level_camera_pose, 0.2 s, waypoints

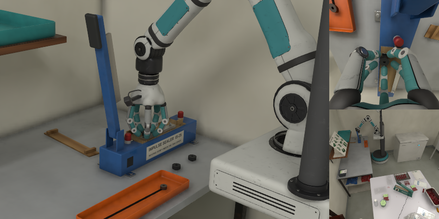R -25 598 1503, 0 100 0, -7 0 100, 35, tips 0 -25 146, 24 -8 147, 15 20 146, -15 21 146, -24 -7 146. Base. Camera 1498, 2 33 94, 100 -5 0
R494650626500600500493500600035t500500500i500500500m500500500r500500500l500500500 B500500500

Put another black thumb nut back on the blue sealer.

R496645625500600500482500598035l500499500
